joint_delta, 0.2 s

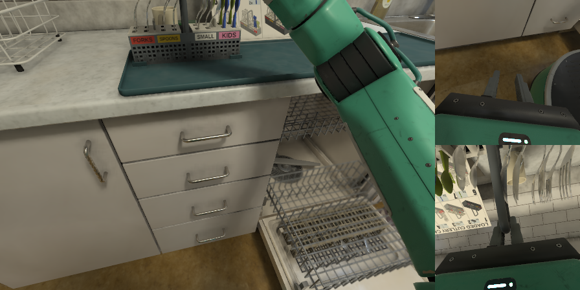R joints 105 2 -52 70 35 -86 43, 745 48 1143, 91 15 -37, -17 99 -1, 12. L joints 25 92 -130 123 -87 -60 -40, 129 432 410, 72 -20 -66, -26 -97 1, 31. Torso joints 309. Base. Head -3 41. Camera 137 -3 1108, 75 -4 -66, -6 -100 0

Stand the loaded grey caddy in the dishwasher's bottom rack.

R505498502494501500497488 L500500500500500499500500
